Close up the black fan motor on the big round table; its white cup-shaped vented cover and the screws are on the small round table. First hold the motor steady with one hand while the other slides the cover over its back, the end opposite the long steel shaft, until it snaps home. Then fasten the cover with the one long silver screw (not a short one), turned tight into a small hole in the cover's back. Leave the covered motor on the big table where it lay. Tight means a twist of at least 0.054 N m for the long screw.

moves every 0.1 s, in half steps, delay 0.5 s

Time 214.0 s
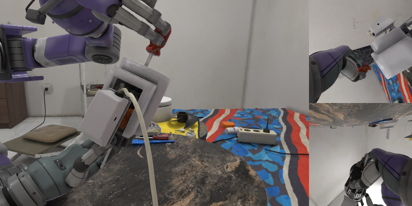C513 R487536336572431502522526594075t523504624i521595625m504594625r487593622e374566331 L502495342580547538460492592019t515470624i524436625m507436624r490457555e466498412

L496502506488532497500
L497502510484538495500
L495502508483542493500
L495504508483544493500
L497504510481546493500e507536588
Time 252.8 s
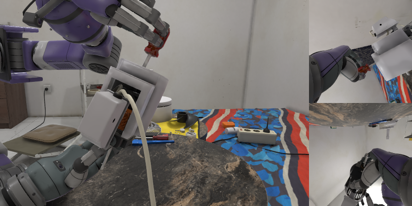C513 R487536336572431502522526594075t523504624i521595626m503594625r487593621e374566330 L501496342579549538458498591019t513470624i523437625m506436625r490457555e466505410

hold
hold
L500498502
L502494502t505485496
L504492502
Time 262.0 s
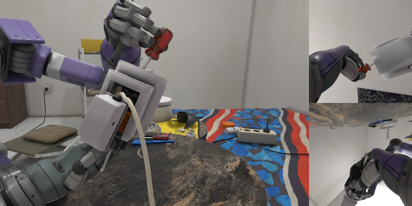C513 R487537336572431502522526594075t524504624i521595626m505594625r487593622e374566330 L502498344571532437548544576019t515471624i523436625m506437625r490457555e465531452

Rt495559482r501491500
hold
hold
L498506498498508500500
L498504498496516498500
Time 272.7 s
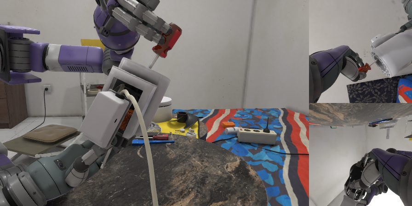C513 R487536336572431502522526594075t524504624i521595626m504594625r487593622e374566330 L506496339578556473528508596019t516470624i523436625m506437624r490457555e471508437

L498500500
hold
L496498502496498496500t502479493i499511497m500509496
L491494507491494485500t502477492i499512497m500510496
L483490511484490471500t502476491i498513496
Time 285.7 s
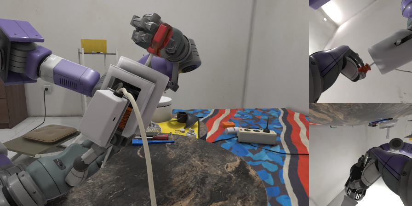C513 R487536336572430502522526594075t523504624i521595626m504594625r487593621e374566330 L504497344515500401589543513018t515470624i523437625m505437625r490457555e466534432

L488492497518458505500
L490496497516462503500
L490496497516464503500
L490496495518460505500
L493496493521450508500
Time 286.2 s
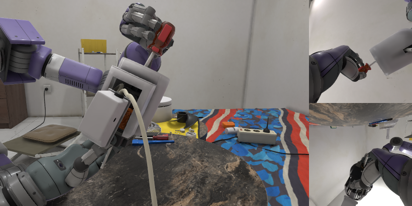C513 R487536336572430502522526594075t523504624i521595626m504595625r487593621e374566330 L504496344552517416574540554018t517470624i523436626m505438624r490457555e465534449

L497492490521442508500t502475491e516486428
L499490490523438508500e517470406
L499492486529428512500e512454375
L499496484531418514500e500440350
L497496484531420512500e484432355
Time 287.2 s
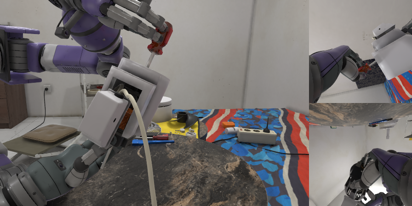C513 R487536336572431502522526594075t523504624i521595626m504595625r487593621e374566330 L502495343588546511483509598018t516470624i523437625m506438624r490457555e470511427

hold
hold
L500502500
L500504500500502502500
L498504498
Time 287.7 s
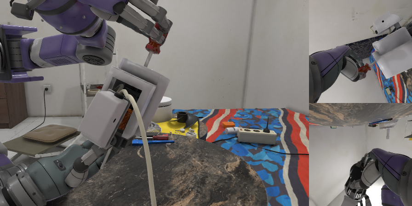C513 R487536336572431502522526594075t523504624i521595626m504595625r487593621e374566330 L502495342571547552445492583018t515470624i523437625m506437625r490457555e463498404

hold
L498502500
L498502500
hold
hold
hold
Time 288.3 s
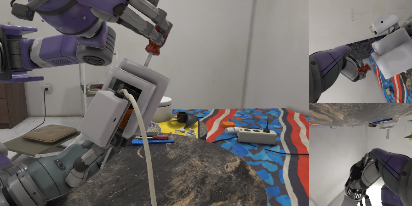C513 R487536336572431502522526594075t523504624i521595626m504595625r487593621e374566330 L502496342572547551446491584018t515470624i523437625m506437625r490457555e463499404

L498502500
L496504500
L496506500
L496506502498504500500
L496506504494514498500
L496504506490526497500
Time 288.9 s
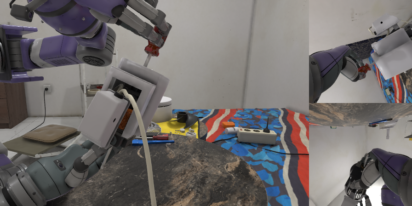C513 R487536336572431502522526594075t523504624i521595626m504595625r487593621e374566330 L501496342572547551446491584018t514470624i523437625m506437625r490457555e463499404

L496502506488532497500
L497502508486534497500
L497502508486532495500
L497502508488530495500
L498502506488526497500
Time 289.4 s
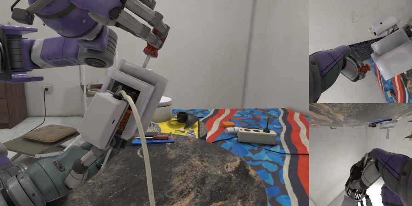C513 R487537336572431502522526594075t523505624i521595626m504595625r487593621e374566330 L501497342574548547450494586018t513470624i523437625m506437625r490457555e465501406

L498502506490522499500t506476492i499513496
L498502504494512498500
hold
L498500498500502500500
hold
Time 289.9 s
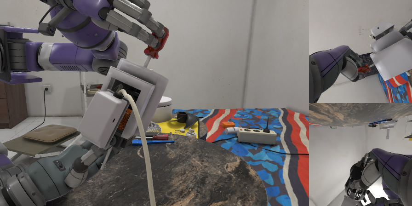C513 R487536336572431502522526594075t523504624i521595626m504595625r487593621e374566330 L501497343586548517477506597018t513470624i523437625m506436625r490457555e469508421

hold
L502496502
L504492502t506475491
L504488502
L502488502
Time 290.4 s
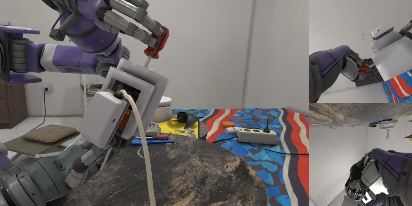C513 R487536336572431502522526594075t523504624i521595626m504595625r487593621e374566330 L501497343588548506487511598018t513470624i524437625m506437625r490457555e470511427

L502492504498498500500
L500496504496496500500
Rr502489501 L500498502494494500500
L498500502494496500500
L498502502496498500500
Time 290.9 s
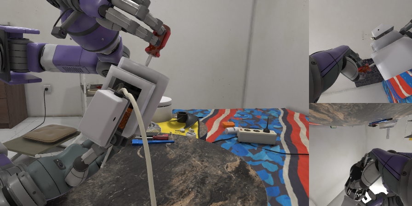C513 R487536336572430502522526594075t523504624i521595626m504595625r487593621e374566330 L502496343588548506487511599018t514470624i524437626m506437625r490457555e470510427

Rm500479498r501490500 L500500502498498500500
L500500500
hold
hold
L500500500498500502500
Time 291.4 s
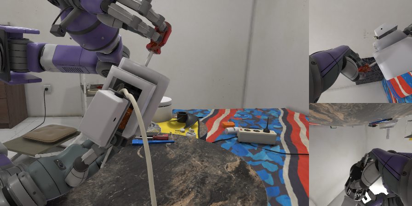C513 R487536336572431502522526594075t522504624i521595626m504595625r488594622e374566330 L502495344587549507484515598018t515470624i524437626m506437625r490457555e470511427

L500500502496500502500
L500500502
hold
hold
L500500500
L498502500498498500500
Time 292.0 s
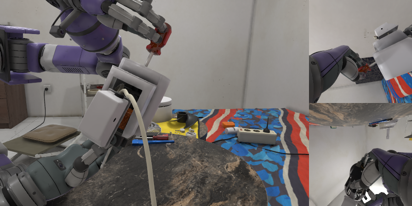C513 R487536336572431502522526594075t522504624i521595626m504595625r488594622e374566330 L502495344587549507483516597018t515470624i524437626m506437625r490457555e470511426

L498502498
L498502498
L498502500
L498502500
L498502500
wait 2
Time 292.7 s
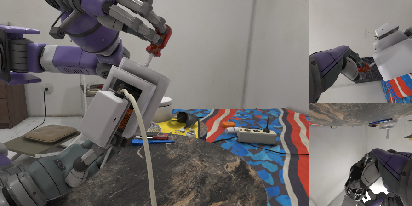C513 R487536336572431502522526594075t522504624i521595626m504595625r488594622e374566330 L502496344586550507482518597018t515470624i524437626m506437625r490457555e470512427

L498502500
L496504500
L494506498e498512496
L496508498500502500500
L496508502496514498500
L498508506490526497500
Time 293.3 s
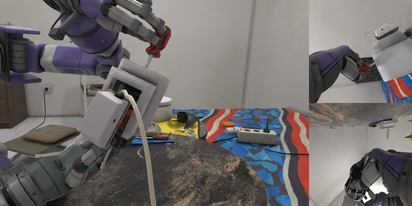C513 R487536336572431502522526594075t523505624i521595626m504595625r488594622e374566330 L502496344586550507482518597018t515470624i524437626m506437625r490457555e470512427

L500508506486532495500e498546552
L500508506486538495500t507475491i498514495e492562549
L500508506484542495500e486568549
L503508508481546493500e482562554
L503510508479550494500e481544566
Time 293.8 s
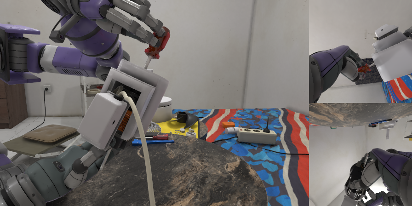C513 R487537336572431502522526594075t523505624i521595626m504595625r488593622e374566330 L501497344587549502486520597018t514470624i524437626m506437625r490457555e470515428

Rt497558482r500490501 L505512508477554494500
L505510508477552494500
L506510505479546494500e488520529
L508510503480544496500e487546485
L510510501480548496500e486558451
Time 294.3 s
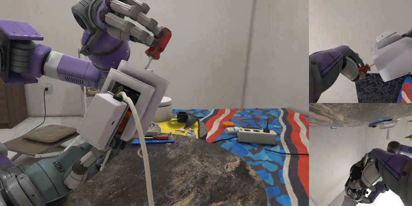C513 R487537336572431502522526594075t523504624i521595626m504595625r488594622e374566330 L502498344584542465522534592018t514470624i523437626m506437625r490457555e468529442

L508510501479552494500
L506510502477550492500
L506508500477548492500
L506508498481542493500
L504506496483538493500
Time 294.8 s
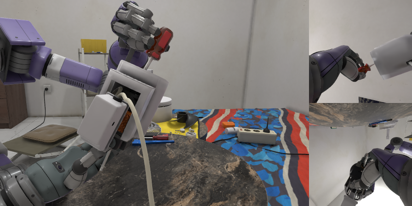C513 R487537336572431502522526594075t523505624i521595626m504595625r487593622e374566330 L503498345564528428557546568018t514470624i523437626m506437625r490457555e464535452

L504506498486536495500
L502506498490530497500
L500506498494518496500
hold
L496504498502500500500
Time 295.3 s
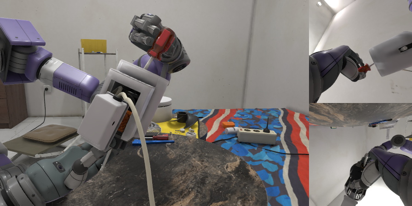C513 R487537336572431502522526594075t523505624i521595626m504595625r487593622e374566330 L504499344523506403583551523018t515470624i523437626m506437624r490457555e464540434

hold
L498504498t504475491m500509497
hold
hold
hold
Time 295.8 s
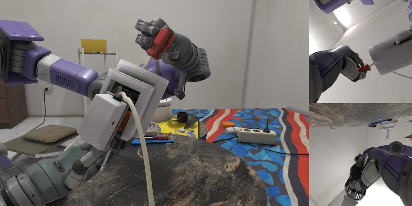C513 R487537336572431502522526594075t523505624i521595626m504595625r487593622e374566330 L505499344502496400587550500018t515470624i523437626m506437624r490457555e466532423

L506484502
L515464509
Rm501479498r500491500 L524448528
L528450548
L526464574
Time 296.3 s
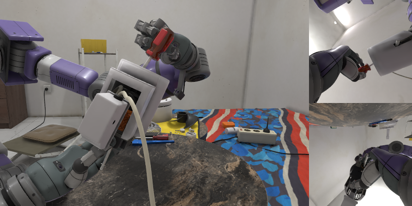C513 R487536336572430502522526594075t523505624i521595626m504595625r487593622e374566330 L504499344503496400587550501018t516470624i523437626m506437625r490457555e466532423

L522488593502498502500
L514510603508496505500
L506528600513494509500
L497544593517492515500
L493554585520492518500
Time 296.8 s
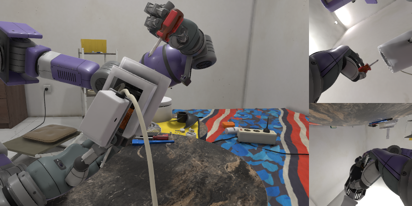C513 R487536336572430502522526594075t523505624i521595626m504595625r487593622e374566330 L509490350503497400587550501018t516470624i524437626m506437625r490457555e468523424

L491560583522490518500
R500496502 L491562583524490518500e469532583
R503500512502500506500 L490560579524490518500
R506504524505498514500 L490560577524490520500
R507508536506496522500 L490560579524490520500
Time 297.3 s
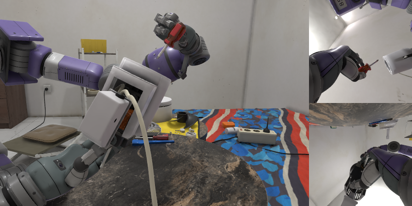C513 R487536336572431502522526594075t523505624i521595626m504595625r487593622e374566330 L512495375507506400583555510018t516470624i524437626m506437625r490457555e467529444

R510510543508496525500 L490562579524490518500t502475491
R510514551508496529500 L491564581526490518500
R512514553509494531500 L490562579526490520500
R512514551509494531500 L490560577524490520500
R512512553511494531500e508482479 L492562577524490518500e469492541
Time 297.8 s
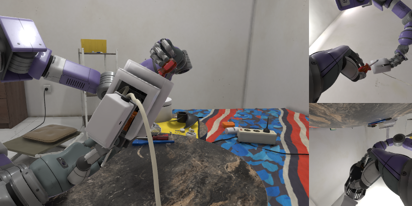C513 R488537339575434502520525595075t523505624i521595626m504595625r487593622e373567330 L510512398514530406569565531018t516470624i524437626m506437625r490457555e458537468

R512512551510494529500 L492564577526490518500
R514512553509494531500 L492564579526490520500
R512512551509494531500 L492562577524490520500
R512514551509494531500 L492564579524490520500
R514514553509494531500 L492564579526490520500
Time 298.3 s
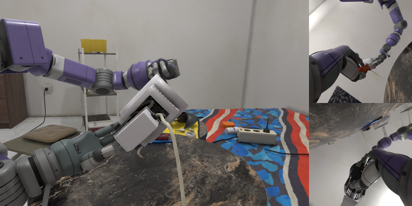C513 R492542352591458501509522597075t523505624i521595626m504595625r487593622e372565325 L508530420516553417553567553018t515470624i524437625m506437625r490457555e447534486

R514514551511494531500 L492562573526490520500
R512514551511494531500 L495560561528488520500
R512514551508494529500 L496558546528488520500
R512518555509494531500 L498552530528488520500
R511526559511494531500 L501544514526488520500
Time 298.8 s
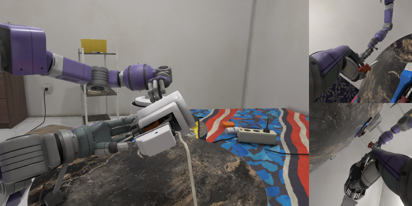C513 R495548367599487503498514599075t523505624i521595626m504595625r487593622e378555318 L506549442512573432534561571018t515470624i524437625m506437625r490457555e440532494

R507534568508496527500 L500540506524490518500
R501542568508496523500 L500534504519492514500
R497540560505496518500 L500524504515494511500e506500496
R496536545503498512500 L500518502511494507500e504502498
R496530530502498506500 L500516500506496505500e504504496
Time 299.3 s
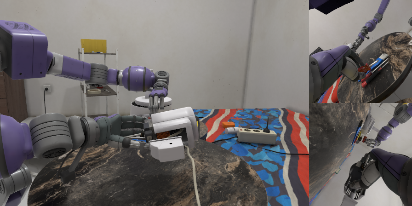C513 R499555381598517509491504599075t523504624i521595626m504594625r487593622e390540318 L504566458502588453515546588018t515470624i524437625m506437625r490457555e439529496

R497524514502500502500 L500514500e504504496
R496518506 L500514500
R498512502 L500512500
R498504500 L498506500
L498504500
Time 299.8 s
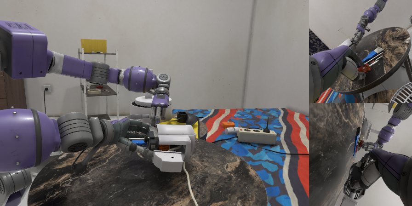C513 R500567398592536513487496599075t523504624i521595626m504594625r487593622e398537329 L504575460493595468503532595018t515470624i524437625m506437625r490457555e440527496

hold
R500498500
hold
Rt496559482r502491500
hold
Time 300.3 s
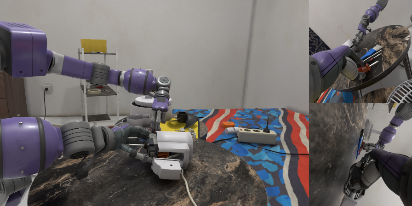C513 R499572400592537513488495599075t523504624i521595626m505594625r487593622e397541332 L504578460492595469502531595018t515470624i524437625m506437625r490457555e441528495

hold
hold
R500496502
hold
hold
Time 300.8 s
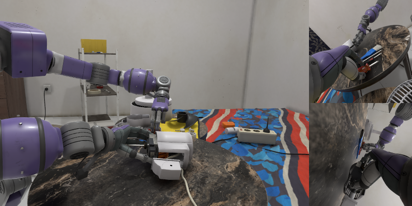C513 R499572400592537514487495599075t523504624i521595626m505594625r487593622e397541332 L504578460493595469502531595018t515470624i524437625m506437625r490457555e441528495

hold
R498500500 Lt502487497i499507498m500505498
R498504500 L498502500t500499500i500501500m500501500
R500504500 Lt500501500i500499500m500499500
R500502502 Lt500501500i500498500m500498500
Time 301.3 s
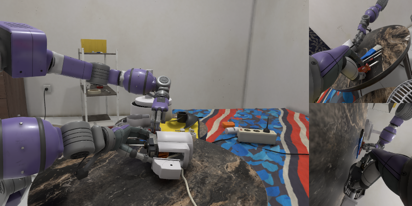C513 R500572400592537513487495599075t523504624i522595626m505594625r488593622e397541332 L504578460493595469502531595018t515470624i524437625m506437625r490457555e441528495

R498502502 Lt500501500i500498500m500498500
R498502500 L500500500t500502500i500497500m500497500
Lt501504500i500496500m500496500r500502504
L500496500t501503500r500501505
R500498500 L500486500502498498500r500501505
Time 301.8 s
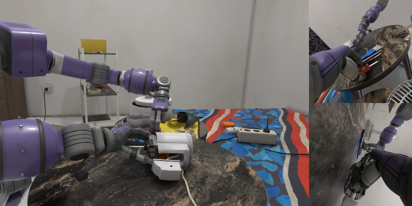C513 R500573400592537514487495599075t523504624i522595626m505594625r488593622e397542332 L504578460492595469502531595022t514472625i524435626m506436625r490457555e440528495

L498472498504494494500r500501506
L496460498507490489500r500501505
L496452498509488485500r500501504
L496446498511484481500
L496442498512480479500r500500501
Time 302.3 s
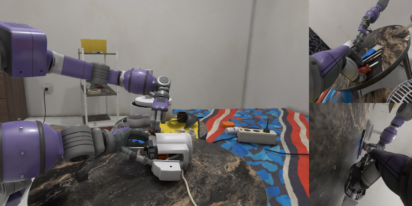C513 R499574400592537514487495599075t522504624i522595626m505595625r488594622e397543333 L504577460492595469502531595030t515476625i524431626m506431625r490458559e441528495

Rt498559481i499463497r500491500 L496438498512478477500r500500501
L498438498512480477500
L496442498512480479500
L496450498513482481500
L498460498511486483500
